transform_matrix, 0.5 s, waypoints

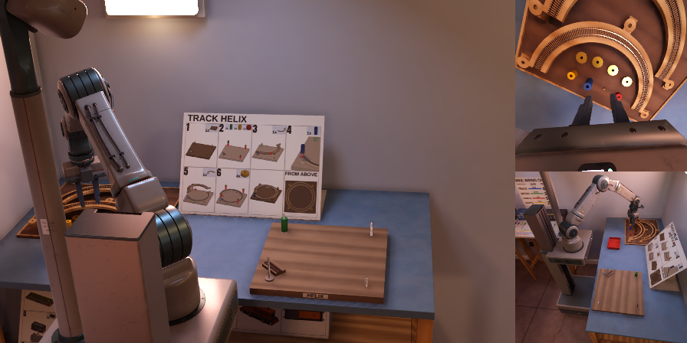R 523 378 101, 0 -1 -100, 55 -83 1, 32. Base. Camera -1141 -486 1039, 88 20 -44, 20 -98 -5
matrix: 0.833 0.554 0.001 0.523 0.554 -0.833 -0.010 0.378 -0.004 0.009 -1.000 0.101; gripper: 0.032
base: 0.000 0.000 0.000

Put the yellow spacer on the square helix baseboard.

matrix: 0.792 0.610 0.004 0.518 0.610 -0.792 -0.008 0.454 -0.002 0.009 -1.000 0.074
